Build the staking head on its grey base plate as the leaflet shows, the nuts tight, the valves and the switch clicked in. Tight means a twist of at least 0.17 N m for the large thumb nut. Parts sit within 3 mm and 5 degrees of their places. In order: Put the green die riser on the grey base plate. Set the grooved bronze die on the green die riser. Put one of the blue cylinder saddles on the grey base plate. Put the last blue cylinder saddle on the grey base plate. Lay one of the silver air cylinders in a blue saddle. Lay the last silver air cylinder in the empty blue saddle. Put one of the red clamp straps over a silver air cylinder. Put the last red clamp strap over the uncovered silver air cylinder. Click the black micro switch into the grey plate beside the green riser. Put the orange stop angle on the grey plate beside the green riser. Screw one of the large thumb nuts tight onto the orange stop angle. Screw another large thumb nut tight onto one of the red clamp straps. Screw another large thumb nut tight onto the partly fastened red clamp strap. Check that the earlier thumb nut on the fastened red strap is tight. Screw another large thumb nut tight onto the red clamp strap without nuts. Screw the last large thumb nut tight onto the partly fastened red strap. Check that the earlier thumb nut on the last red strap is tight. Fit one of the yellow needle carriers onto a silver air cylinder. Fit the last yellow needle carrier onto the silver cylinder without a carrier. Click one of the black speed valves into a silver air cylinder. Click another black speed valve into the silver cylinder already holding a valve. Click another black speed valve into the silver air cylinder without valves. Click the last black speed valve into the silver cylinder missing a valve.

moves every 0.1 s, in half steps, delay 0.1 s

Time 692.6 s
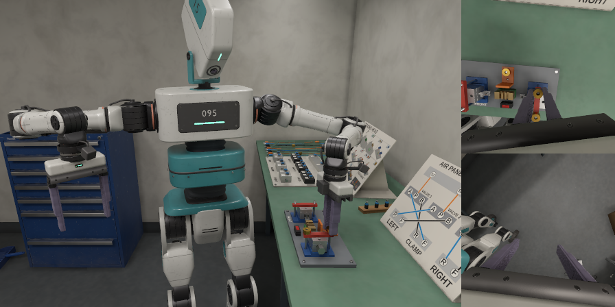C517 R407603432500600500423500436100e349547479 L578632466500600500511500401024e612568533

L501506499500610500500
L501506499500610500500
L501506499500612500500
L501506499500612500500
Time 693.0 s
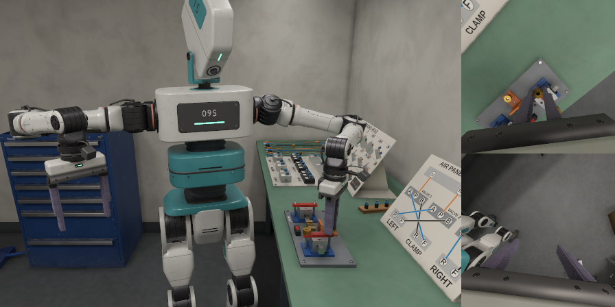C517 R407603432500600500423500436100e349547479 L578633466500600500434500425024e612566533

L501506499500610500500
L501506499500608500500
L501506499500600500500
L501506499500584500500
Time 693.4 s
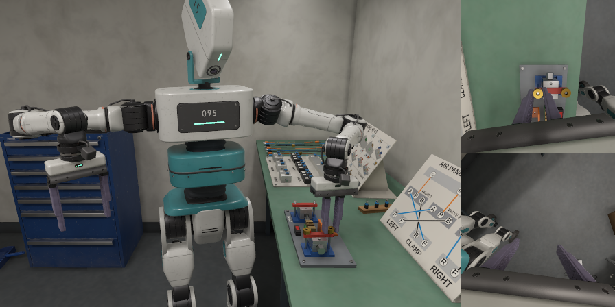C517 R407603432500600500423500436100e349547479 L578633466500600500400500496024e612565533

L501506499500550500500
L501506499500518500500
hold
hold
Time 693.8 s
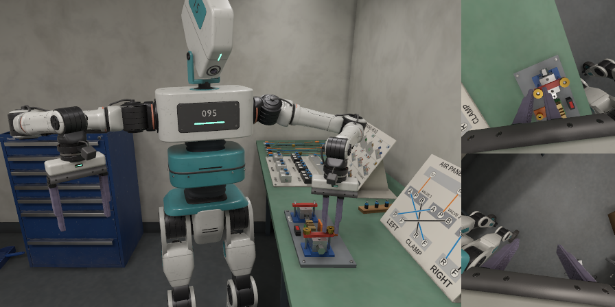C517 R407603432500600500423500436100e349547479 L578633466500600500404500527024e612565533

L501506499500500500510
L501506499500500500507
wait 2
L499504499
hold
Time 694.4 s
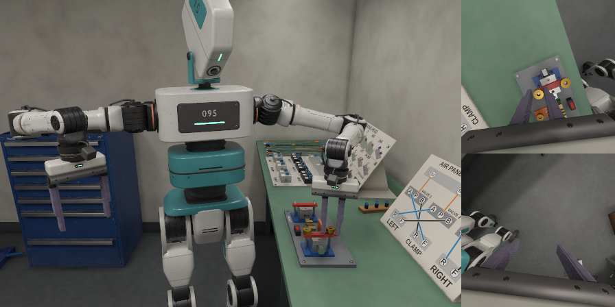C517 R407604432500600500423500436100e349547479 L578633466500600500404500526031e612565533

L499498501500482500500
L500500500500448500500
L500500500500418500500
L500500500500398500500
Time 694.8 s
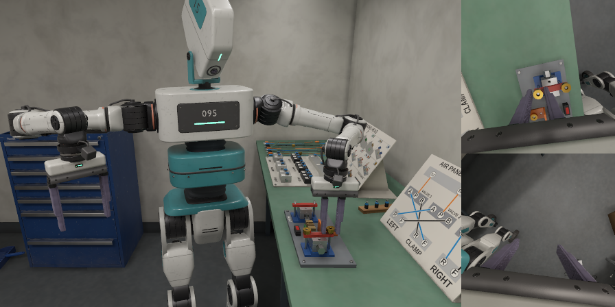C517 R407603432500600500423500436100e349547479 L578633466500600500400500500031e612565533

L500500500500390500500
L500500500500388500500
L501500501500388500500
L500500500500388500500e501496501
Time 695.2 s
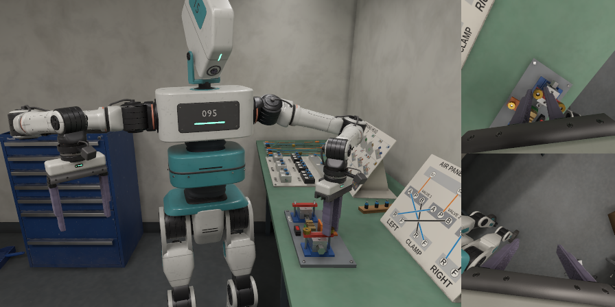C517 R407603432500600500423500436100e349547479 L578633466500600500432500426031e612567533

L500500500500388500500
L500500500500388500500
L500502500500388500500
L500500500500388500500
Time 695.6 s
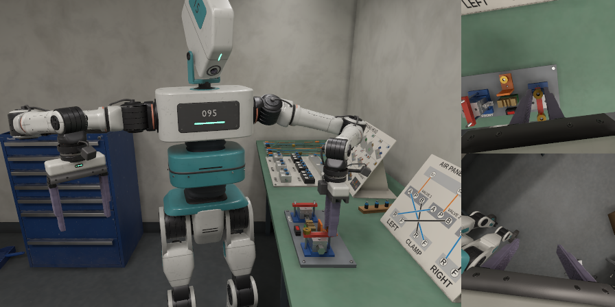C517 R407603432500600500423500436100e349547479 L578633466500600500511500401031e612567533

L500500500500388500500
L500500500500388500500
L500500500500386500500
L500500500500388500500
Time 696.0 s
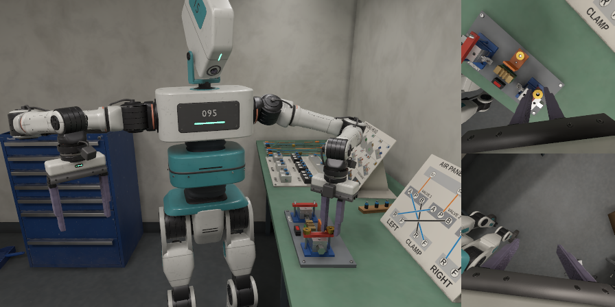C517 R407603432500600500423500436100e349547479 L578633466500600500582500443031e612568533

L500500500500388500500
L500500500500388500500
L500500500500388500500
L500500500500388500500
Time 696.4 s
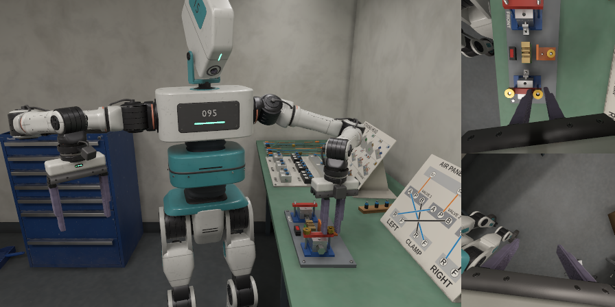C517 R407603432500600500423500436100e349547479 L578633466500600500597500525031e611569534

L500500500500388500500
L500500500501388499500
L500500500501388499500
L500500500500388500500
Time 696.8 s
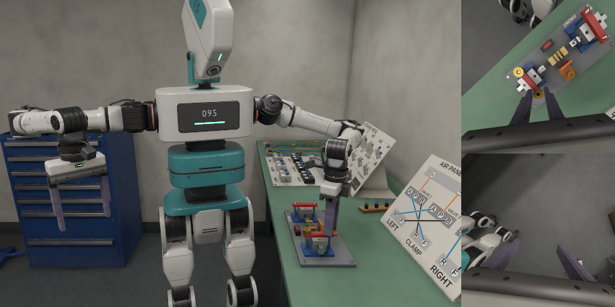C517 R407603432500600500423500436100e349547479 L578633466500600500545500589031e611571534

L500500500500388500500e500500500
L500500500500388500500
L500500500500394500500
L499502501501404499500
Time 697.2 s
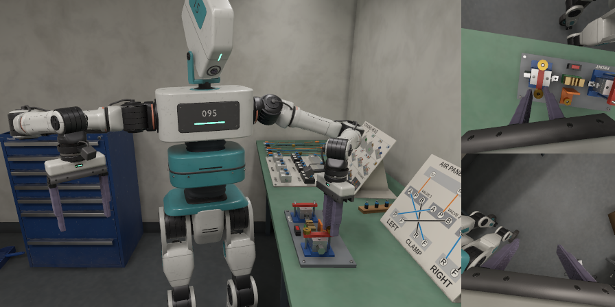C517 R407604432500600500423500436100e349547479 L578633466500600500463500593031e611571534

L500500500500432500483
L500500500500470500500
L500500500500492500500
hold
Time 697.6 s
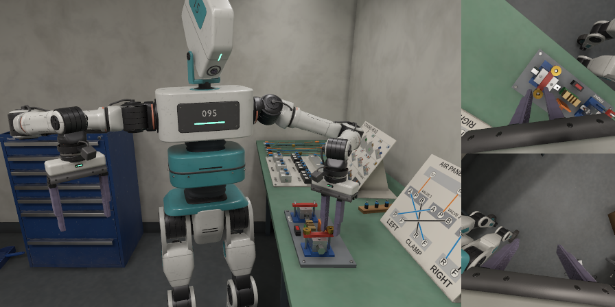C517 R407603432500600500423500436100e349547479 L578633466500600500429500571031e610573534

hold
hold
L500500500500520500500
L500500500500554500500
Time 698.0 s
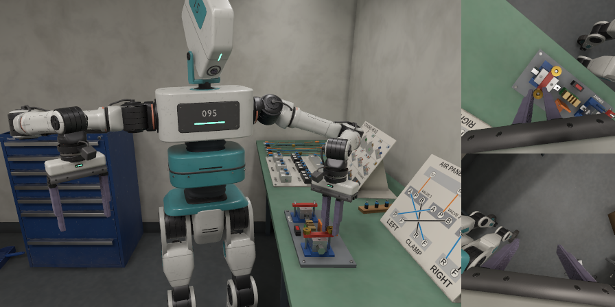C517 R407603432500600500423500436100e349547479 L578633466500600500430500572024e610573534

L500500500500584500500
L500500500500602500500
L500500500500610500500
L500500500500612500500
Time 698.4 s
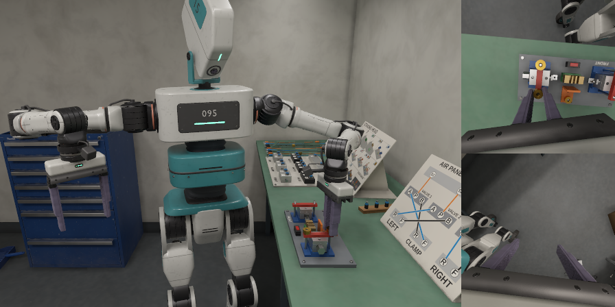C517 R407603432500600500423500436100e349547479 L578633466500600500489500599024e611572534

L500500500500612500500
L500500500500612500500
L500500500500614500500
L500500500500614500500
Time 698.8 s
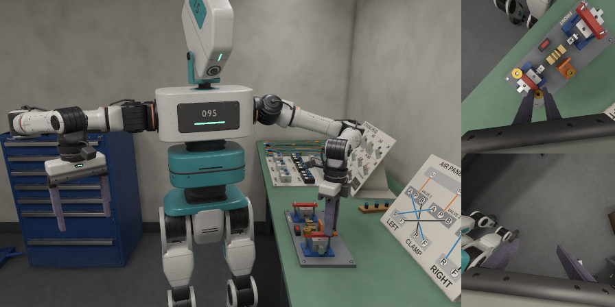C517 R407603432500600500423500436100e349547479 L578633466500600500568500573024e611570534

L500500500500612500500
L500500500500612500500
L500500500500614500500
L500500500500614500500
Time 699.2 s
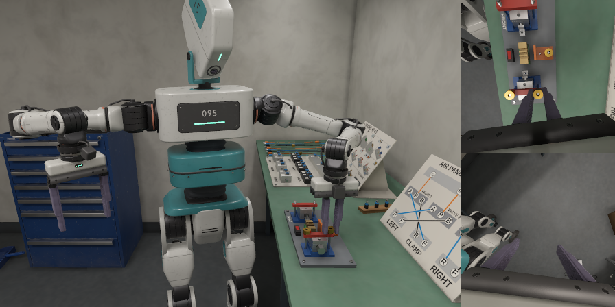C517 R407603432500600500423500436100e349547479 L578633466500600500600500497024e611569534

L500500500500612500500
L500500500500612500500
L500500500500612500500
L500500500500614500500
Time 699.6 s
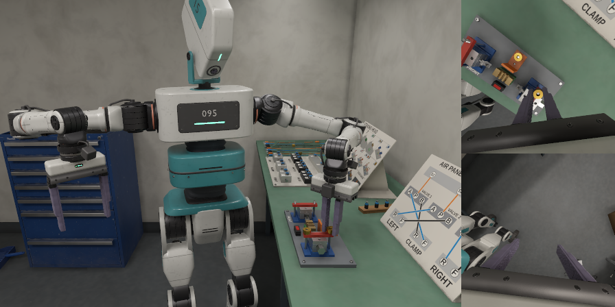C517 R407603432500600500423500436100e349547479 L578633466500600500563500422024e612568534

L500500500500614500500
L500500500500612500500
L500500500500612500500e502488496
L500500500500614500500
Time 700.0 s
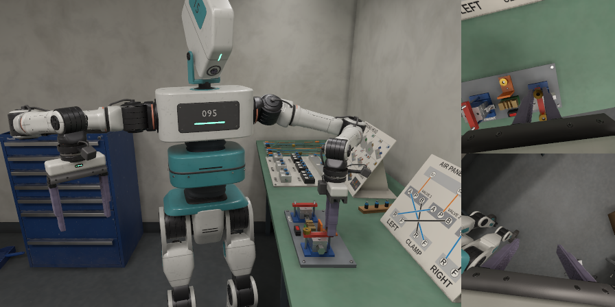C517 R407603432500600500423500436100e349547479 L578633466500600500482500402024e612567534

L501500499500614500500
L501500499500612500500
L501500499500612500500
L500500500500612500500
